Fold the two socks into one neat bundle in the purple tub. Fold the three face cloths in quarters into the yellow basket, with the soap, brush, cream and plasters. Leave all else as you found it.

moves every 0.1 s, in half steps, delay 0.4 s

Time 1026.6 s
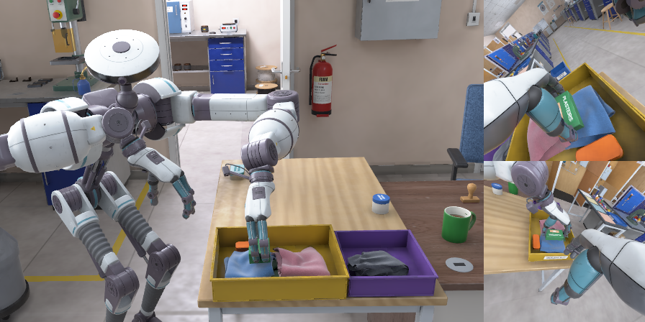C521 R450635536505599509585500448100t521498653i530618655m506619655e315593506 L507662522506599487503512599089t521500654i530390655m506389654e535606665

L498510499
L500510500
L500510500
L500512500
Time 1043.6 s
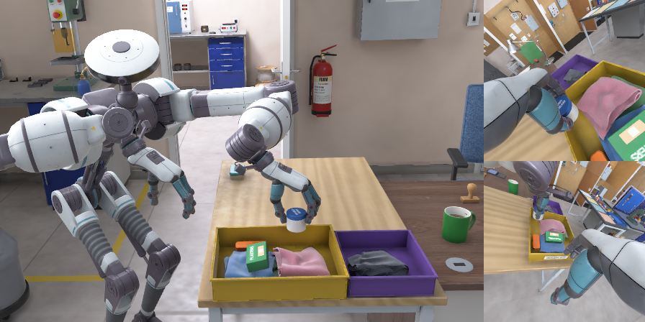C521 R450635536505599509585500448100t521498653i530618655m506619655e315593506 L534652543512599497403512521046t520475653i530408655m506409655e533597661

L497510501
L497512501500498500500
L497512501
L497512501
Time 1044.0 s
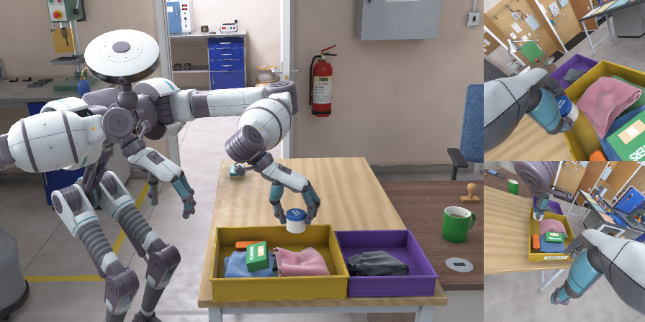C521 R450635536505599509585500448100t521498653i530618655m506619655e315593506 L533653543512599498403512520046t521475653i530408655m506409655e533597661

L497512501
L497512501500498500500
L498510499e498500495
L498510499e499500497
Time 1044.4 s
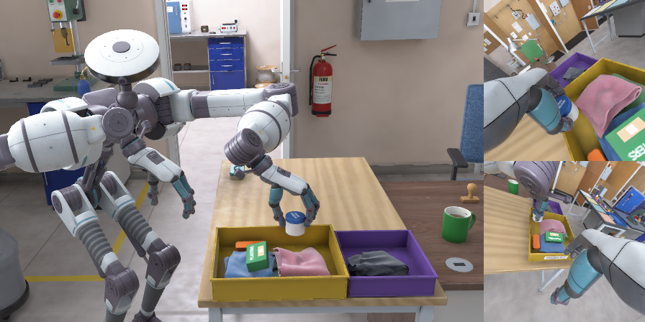C521 R450635536505599509585500448100t521498653i530618655m506619655e315593506 L533656543512599498403512519046t521475653i530408655m506409655e533599660

L500510500e499500497
L500512500
L500510500
L500512500
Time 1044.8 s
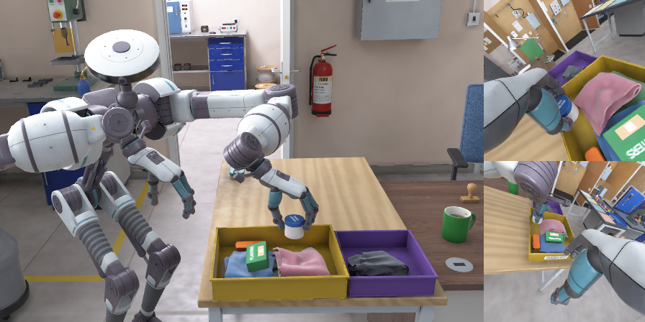C521 R450635536505599509585500448100t521498653i530618655m506619655e315593506 L532658543512599498402512518046t521475653i530408655m506409655e533599659

L500512500
L500512500
L500510500
L500512500
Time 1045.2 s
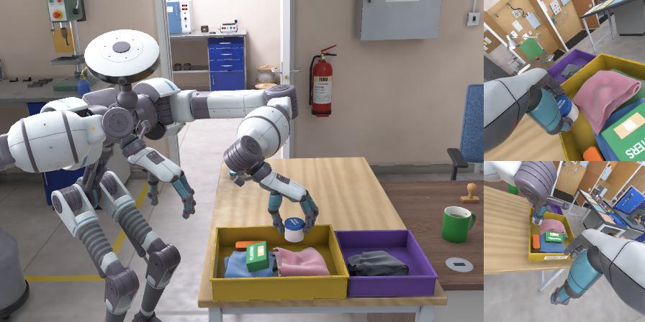C521 R450635536505599509585500448100t521498653i530618655m506619655e315593506 L532660543512599498402512518046t521475653i530408655m506409655e533601659

L500512500
L499512502
L499512502
L500512500
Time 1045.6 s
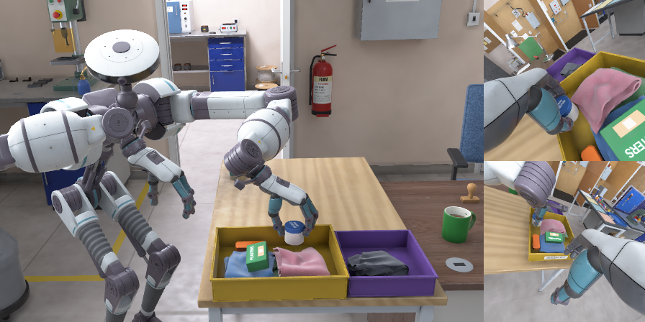C521 R450635536505599509585500448100t521498653i530618655m506619655e315593506 L532663543512599498402512518046t521475653i530408655m506409655e533602659

L500512500
L500510500
L500512500
L500510500t503487498i499511498e499500497
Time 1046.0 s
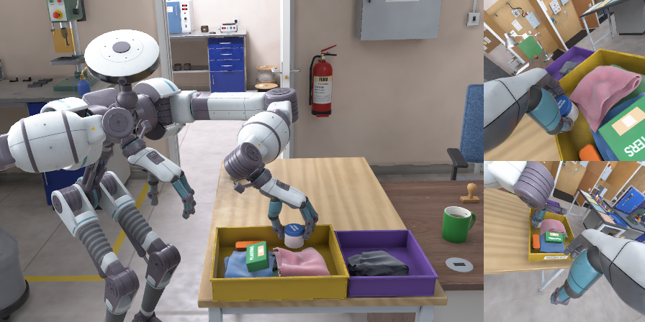C521 R450635536505599509585500448100t521498653i530618655m506619655e315593506 L532666543512599498402512518046t521475653i530408655m506409655e533604659

L500512500e499500497
L500510500e499502497
L500512500e499506497
L500512500
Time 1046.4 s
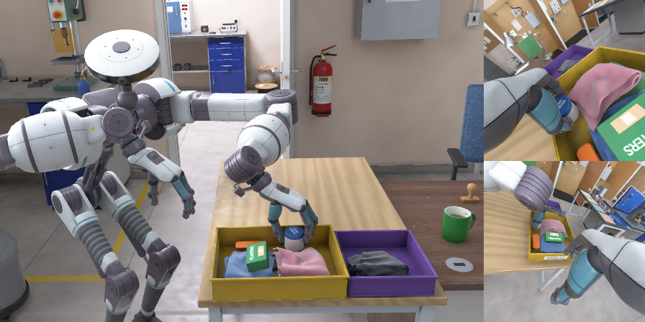C521 R450635536505599509585500448100t521498653i530618655m506619655e315593506 L532668543512599498402512518046t521475653i530408655m506409655e533605659

L500512500
L500510500
L500506500t500486498
L500500500
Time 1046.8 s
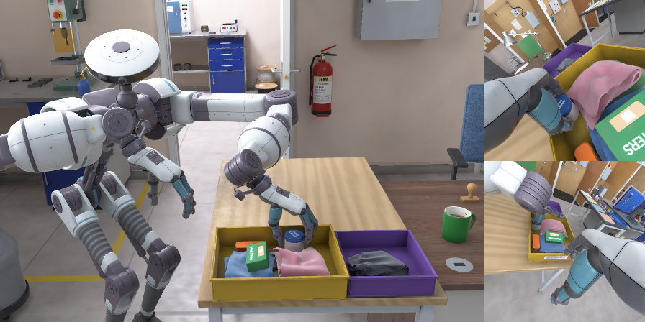C521 R450635536505599509585500448100t521498653i530618655m506619655e315593506 L532671543512599498402512518046t523475653i530408655m506410655e533606659

hold
L500500500
hold
hold
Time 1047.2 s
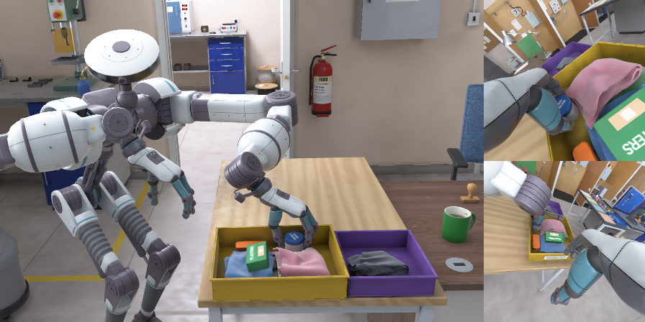C521 R450635536505599509585500448100t521498653i530618655m506619655e314593506 L532672543512599498402512518046t522475653i530408655m506410654e533606659

hold
Lt501490499i500507499
Lt500497500i500502500m500501500
Lt500501500i500499500m500499500
hold
Lt500501500i500499500m500499500
Lt500501500i500499500m500499500
Lt500503500i500497500m500496500
Lt500507500i500493500m500492500
Lt500508500i500493500m500491500
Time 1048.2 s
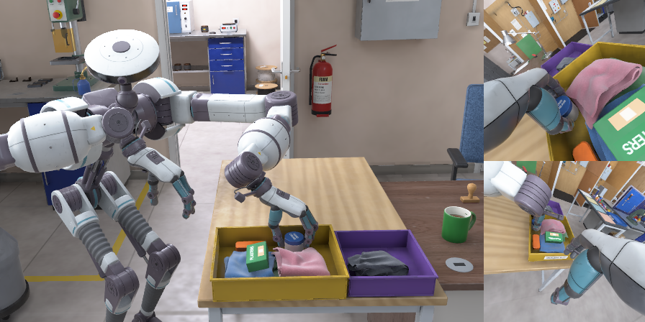C521 R450635536505599509585500448100t521498653i530618655m506619655e315593506 L532672543512599498402512518051t522478653i530406655m506408655e533606659

Li500496500m500494500
hold
Lt500501500
hold
hold
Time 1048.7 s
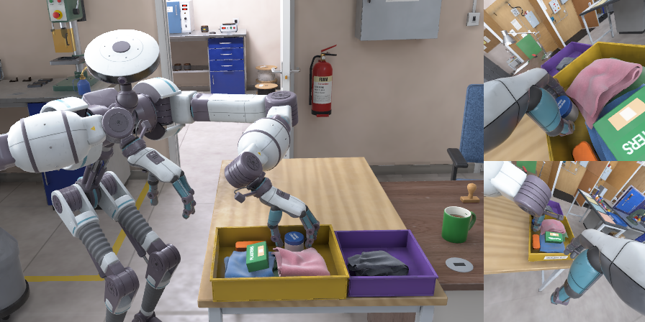C521 R450635536505599509585500448100t521498653i530618655m506619655e315593506 L532672543512599498402512518065t522485653i530399655m506399655e533606659

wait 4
L500492500
L500484500
L500470500
L500462500
L500456500
L500454500e498474499
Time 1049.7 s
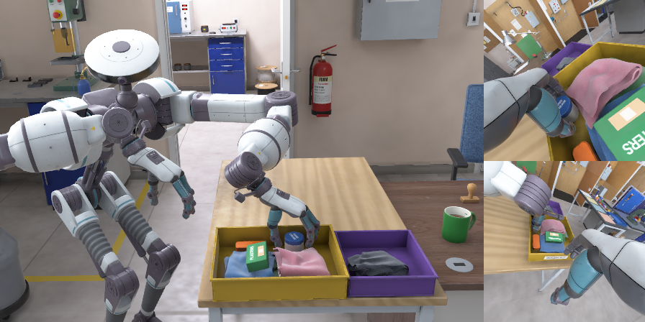C521 R450635536505599509585500448100t521498653i530618655m506619655e315593506 L532671543512599498402512518067t521486653i530399655m506399655e533606659

L500454500e496468498
L500456500
L501464498
L500478500
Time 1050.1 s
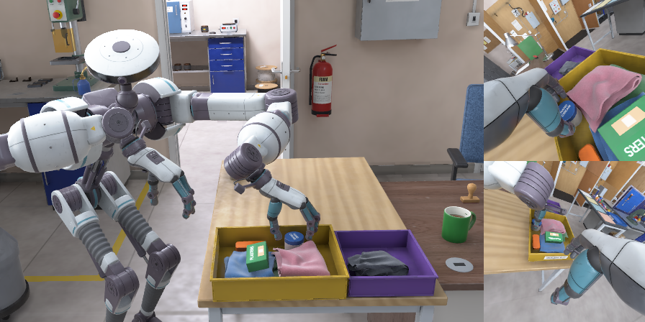C521 R450635536505599509585500448100t521498653i530618655m506619655e315593506 L532663543512599498402512518067t521486653i530399655m506399655e533602659

L500490500
hold
hold
L499488511500502500500t500501500i500498500m500498500
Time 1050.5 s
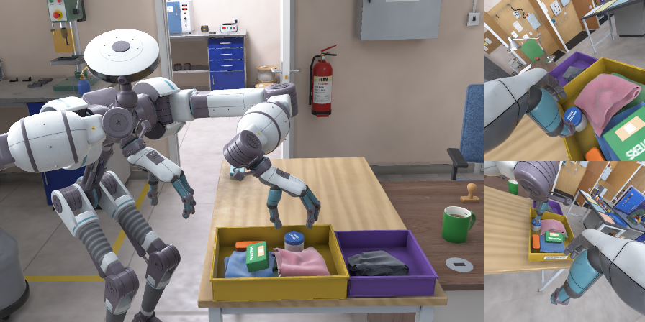C521 R450635536505599509585500448100t521498653i530618655m506619655e314592506 L532655543512599497402512518067t521486653i530399655m506399655e533598660

L500474522500506500500t500505500i500495500m500495500
L500458536500510500500t500508500i500491500m500492500
L499454547500512500500t500511500i500489500m500490500
L498460562502516501500t500511500i500489500m500489500e516474575
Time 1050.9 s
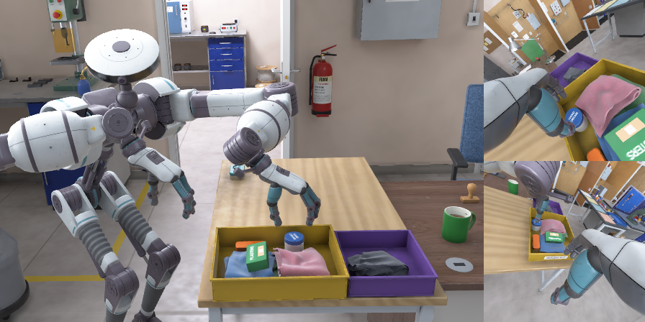C521 R450636535505599509585500448100t521498653i530618655m506619655e314592506 L532653544512599498403512519068t521486653i530398655m506398655e533597660

L497474572502522501500t500512500i500489500m500489500
L496484579502526501500t500511500i500489500m500489500
L496490583500526500500t500511499i500489499m500489500
L494494587499526502500m500491500
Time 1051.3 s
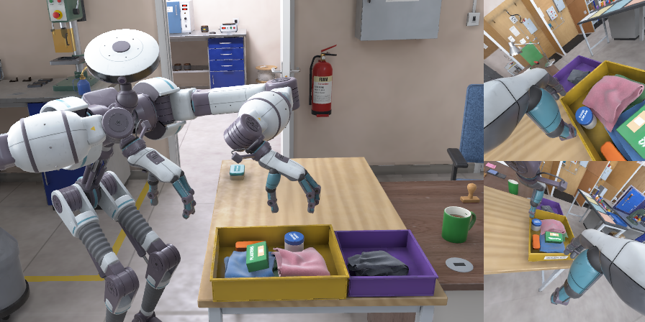C521 R450636536505599509585500448100t521498653i530618655m506619655e314593506 L532645555512599497405512529093t521499654i530385655m506385655e536594672

L493494589501526503500t500504499e505506622
L494494591501528503500e496502622
L494494591502528501500
L494496596501526503500
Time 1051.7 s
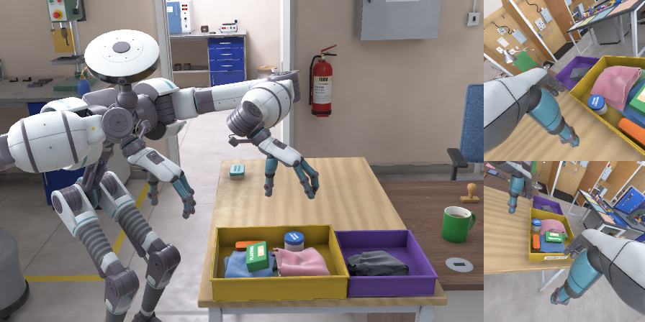C521 R450635536506599509585500448100t521498653i530618655m506619655e314593506 L531643569512599494411513544117t521511653i530372654m506374655e539594694

L494496596501526503500
L493498597501528503500
L493498597499528502500e461520633
L492498599499526502500e453520631
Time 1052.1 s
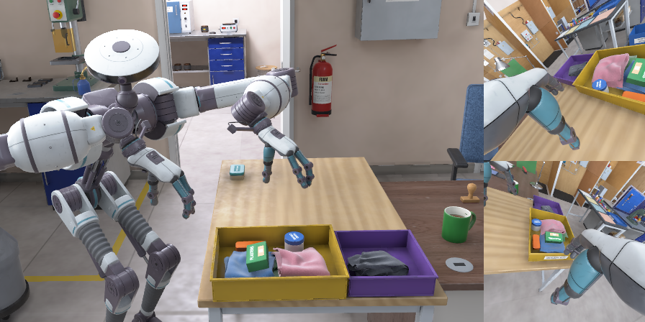C521 R450635536506599509585500448100t521498653i530618655m506619655e314593506 L529641588511599493421513560119t521512652i530372654m506371655e538596719

L492498599502526501500e445522629
L492498599502528501500e439524624
L493500597501528503500e431526618
L491500597501526503500e425528612
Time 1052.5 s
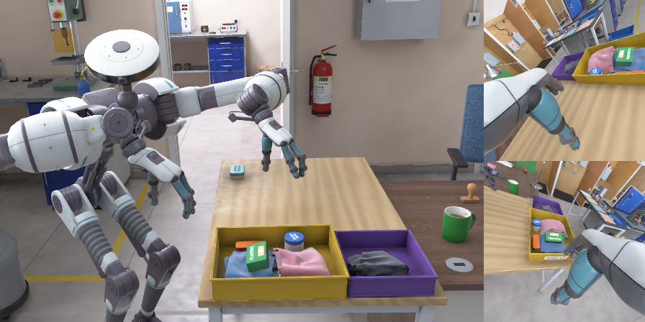C521 R450635536506599509585500448100t521498653i530618655m506619655e314593506 L528641608509599491434513574119t521512652i530372654m506371655e530600746

L492500595501526503500
L492500595501526503500
L493500593501524503500
L493504593501522503500
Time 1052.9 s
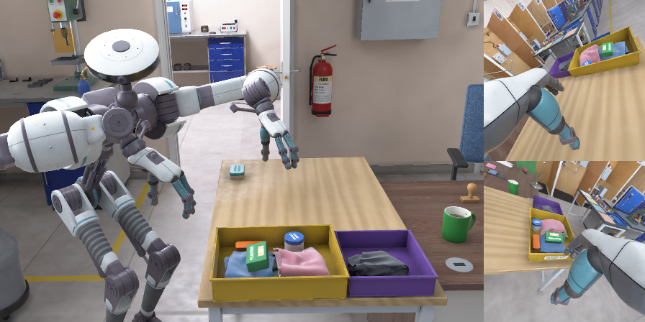C521 R450635536505599509585500448100t521498653i530618655m506619655e314592506 L526640628508599490450513586119t521512652i530372654m506371655e516606770

L493506593501522503500e414530575
Re501506498 L493510593501522503500e413534566
L493512593501522503500e414534559
L492512590501522503500e416526554
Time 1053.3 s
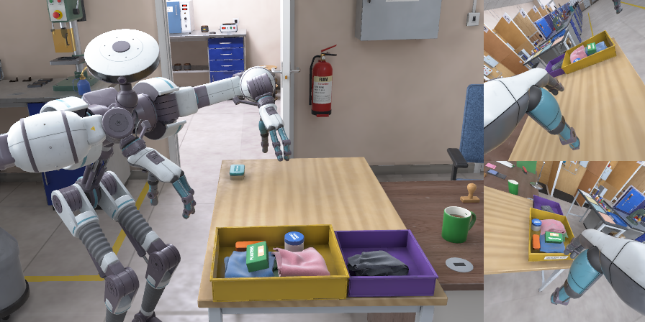C521 R450635536506599509585500448100t521498653i530618655m506619655e314593506 L524641646506599489465513593119t521512652i530372654m506371655e499610789

L491516592501522503500e416528547
L491516592501522503500e422530539
Re500496500 L491516592502520501500e424528535
L491518583504518502500e435526527
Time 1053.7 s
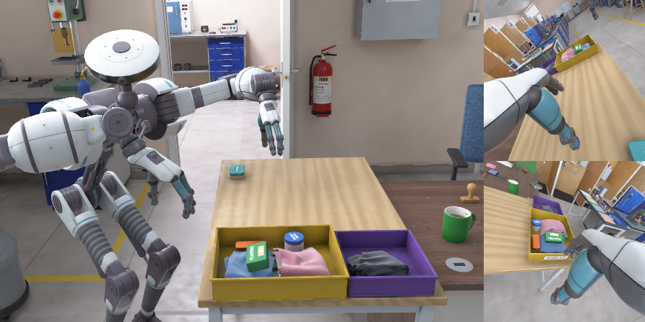C521 R450635536505599509585500448100t521498653i530618655m506619655e315593506 L522643665504599488480513597119t521512652i530372654m506371655e481617802

L492514572502516501500e446520518
L495514558503514504500
L499510542501510503500
L500506522
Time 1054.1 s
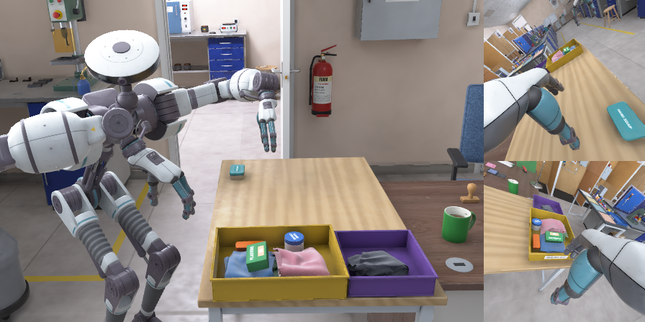C521 R450635536506599509585500448100t521498653i530618655m506619655e314593506 L520646683502599487494513599119t521512652i530372654m506371655e464623809

L500502509502502501500
hold
hold
hold
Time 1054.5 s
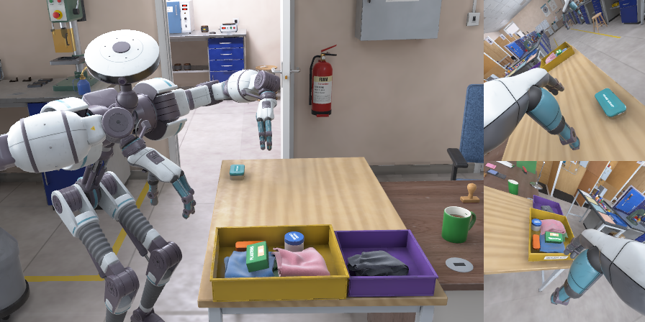C521 R450635536505599509585500448100t521498653i530618655m506619655e315593506 L519648692501599487502513599119t521512652i530372654m506371655e457626812

B497496500
B492488500
B485479500
B480473500
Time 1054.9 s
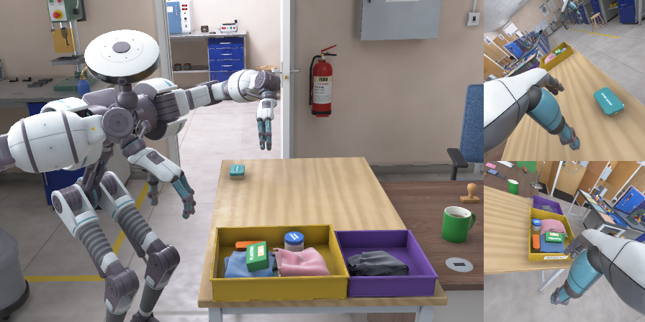C521 R450635536505599509585500448100t521498653i530618655m506619655e315593506 L518648692500599488502512599119t521512652i530372654m506371655e458625812

B477469500
B477467500
B478468500
B481473500
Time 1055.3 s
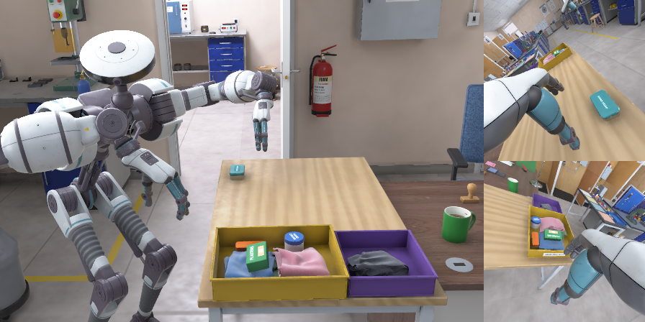C521 R441636534505599509585500448100t521498653i530618655m506619655e306593504 L510648690500599488502512599119t521512652i530372654m506371655e449625810

B485480500
B491488501
hold
L506504501
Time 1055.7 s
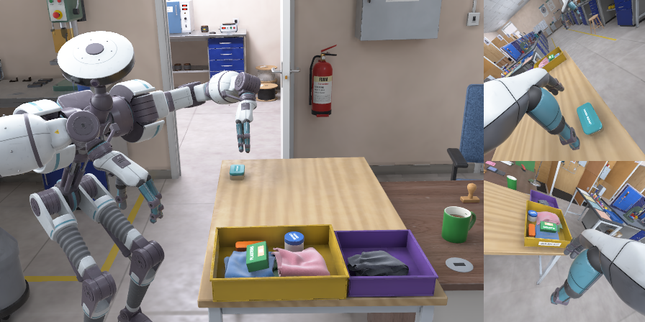C521 R426635530506599509585500448100t521498653i530618655m506619655e291593500 L494648686500599488502512599119t521512652i530372654m506371655e434625806

hold
hold
hold
hold
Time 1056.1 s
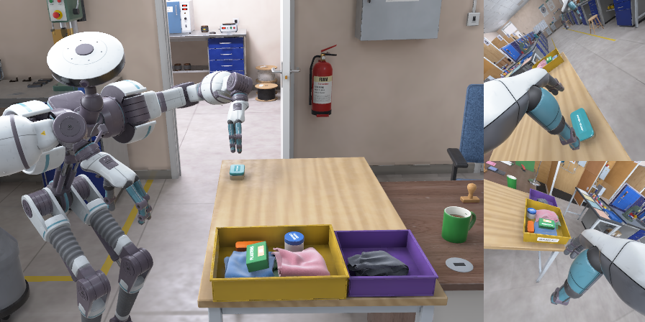C521 R422635529506599509585500448100t521498653i530618655m506619655e287593499 L491648686501599488502512599119t521512652i530372654m506371655e430625805

hold
hold
L500508500
L498516499503500499500
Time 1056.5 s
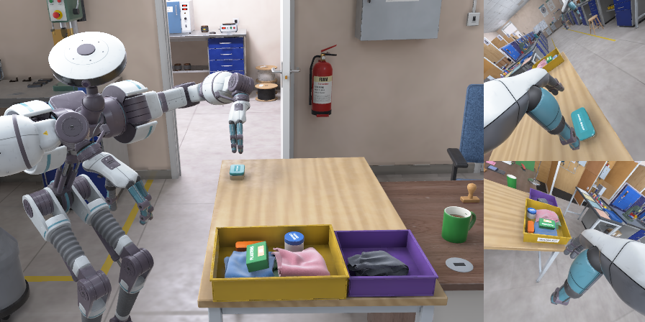C521 R422635529505599509585500448100t521498653i530618655m506619655e288593499 L491648686500599488502512599119t521512652i530372654m506371655e430625805

L498526499504502500500
L498534499504502500500
L498542499506502501500
L496548498506502501500e499500502
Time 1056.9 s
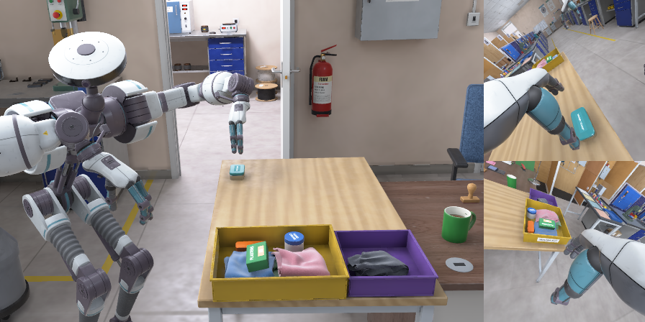C521 R422635529505599509585500448100t521498653i530618655m506619655e288593499 L491650686501599489502511599119t521512652i530372654m506371655e430625805

L496550498506502501500
L498548499505502498500
L498548499
L498548499e496500500
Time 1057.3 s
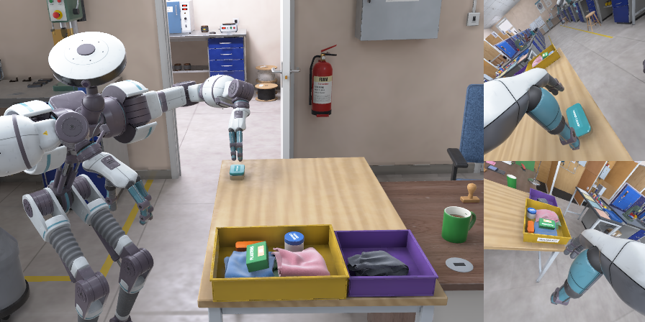C521 R422635529505599509585500448100t521498653i530618655m506619655e287593499 L491658686500600492503508600119t521512652i530372654m506371655e431624805

L499544502500500500500e496502500
L499540502e496506500
L500530500e497500501
L500522500
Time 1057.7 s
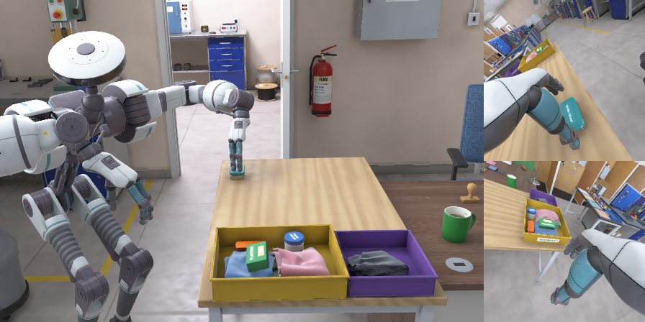C521 R422635529505599509585500448100t521498653i530618655m506619655e287593499 L490668686500600495504505600119t521512652i530372654m506371655e430623805

L500512500
hold
hold
hold
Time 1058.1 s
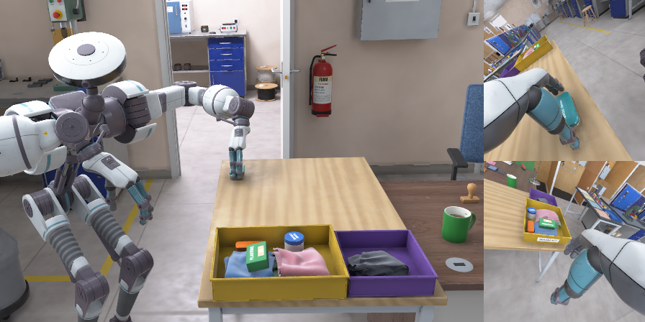C521 R422635529505599509585500448100t521498653i530618655m506619655e288593499 L490674686500600495504505600119t521512652i530372654m506371655e430623806

Lt500495501i500503501m500503500
Lt500491501i500507501m500506500
Lt500489500i500510500m500509499
Lt500489500i500509500m500510500
Lt500490500i500508499m500511500
Lt500495500i500509500m500511500
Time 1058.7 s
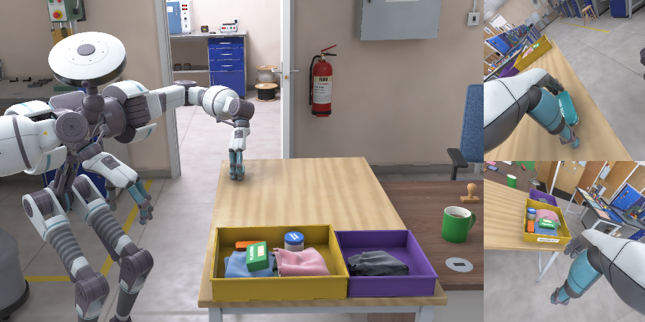C521 R422635529505599509585500448100t521498653i530618655m506619655e288593499 L490675686500600495504505600112t521507653i530375655m506374655e430623806

Lt500499500i500504500m500505500
Lt500497500i499500500m500499500
Lt500489500i500502500m500499500
Lt500483501i500507501m500502500
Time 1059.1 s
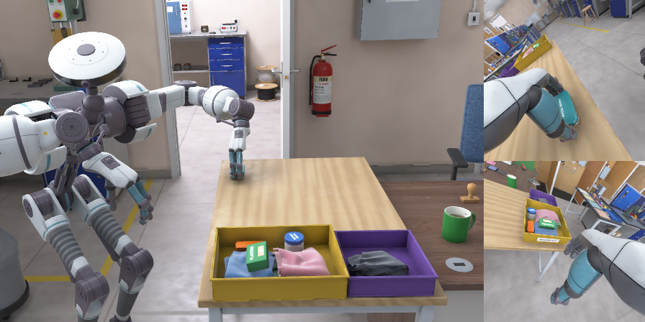C521 R422635529505599509585500448100t521498653i530618655m506619655e288593499 L490675686500600495504505600089t521496653i530387655m506387655e430623806

Lt500483500i500510501m500505500
Li500511501m500507500
hold
Lt501485500i500511500
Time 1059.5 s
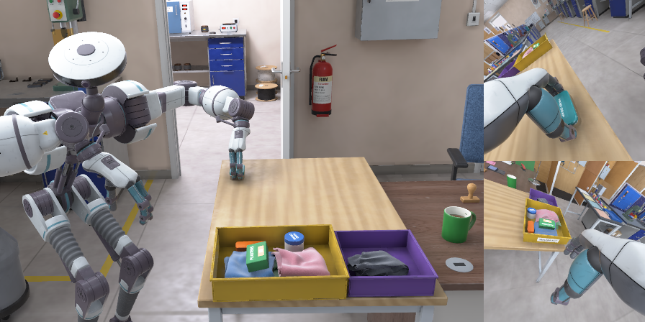C521 R423635529505599509585500448100t521498653i530618655m506619655e288593499 L490675686500600495504505600087t521494653i530387655m506386655e430623806

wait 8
L503484499
L504466497
L506448496e512504495
L510440494e519500494
L518442487e530498490
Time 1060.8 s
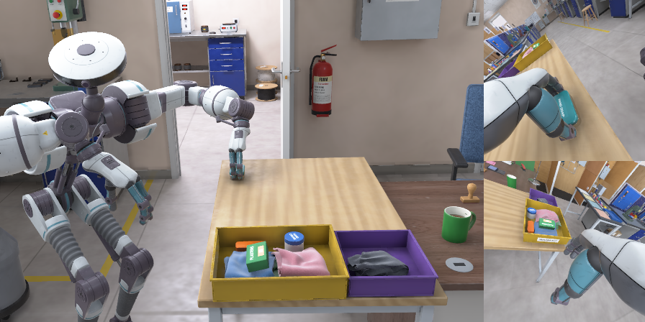C521 R423635529505599509585500448100t521498653i530618655m506619655e288593499 L491673686500600495504505600085t521494654i530388655m506387655e430623806

L523452478e544492484
L530458464e559490476
L534464450
L541466438
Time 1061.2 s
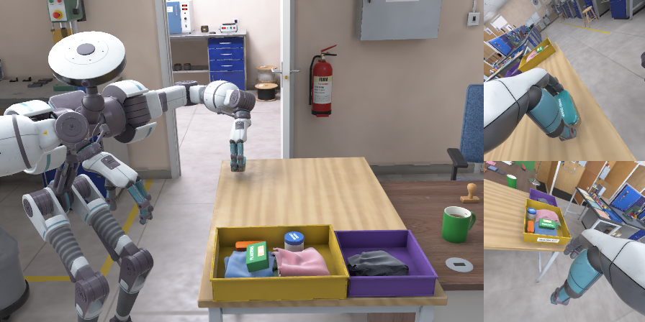C521 R422635529505599509585500448100t521498653i530618655m506619655e288593499 L492663685500600495504505600085t521494654i530388655m506387655e433623804

L543472428
L544472417
L545474411
L542478409
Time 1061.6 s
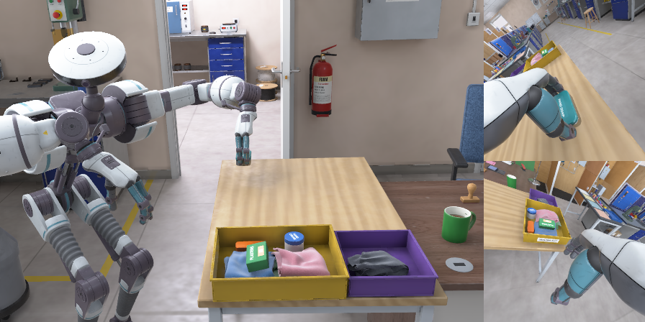C521 R423635529505599509585500448100t521498653i530618655m506619655e288593499 L499655675500600495504505600085t521494654i530388655m506387655e447619799

L536482406
L529484407
L522488408
L513492412498500499500
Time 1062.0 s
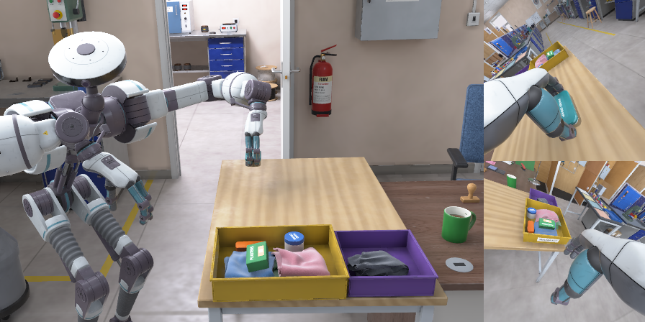C521 R423635529505599509585500448100t521498653i530618655m506619655e288593499 L508650658499600495504505600085t521494654i530388655m506387655e466613787

L505494415
Re499500502 L499494419e551480440
L496496419
L494496419
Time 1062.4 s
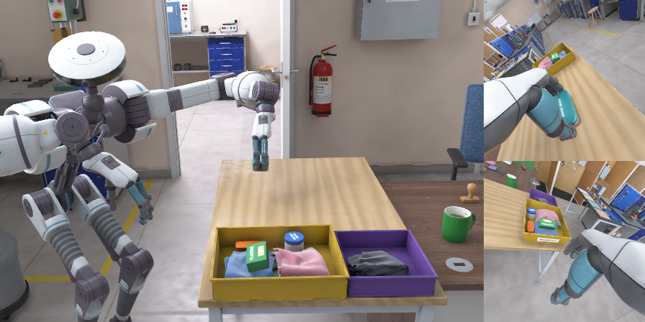C521 R423635529505599509585500448100t521498653i530618655m506619655e288593499 L513648639499600495504505600085t521494654i530388655m506387655e482609773

L493498416
L494498414
L494498414
L493496413
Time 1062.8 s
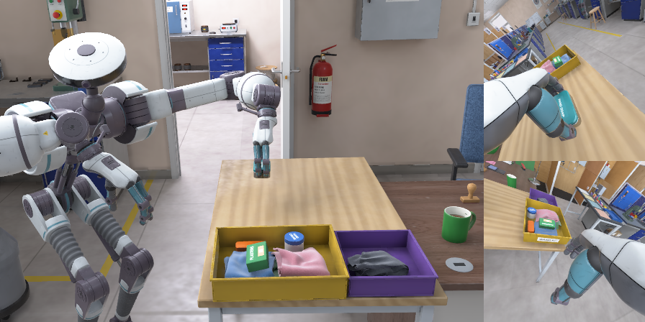C521 R422635529505599509585500448100t521498653i530618655m506619655e288593499 L513647622499600495504505600085t521494654i530388655m506387655e492605760

L490496414
L488498413498498499500e532480424
L490498414e528478422
L488498413e526480419
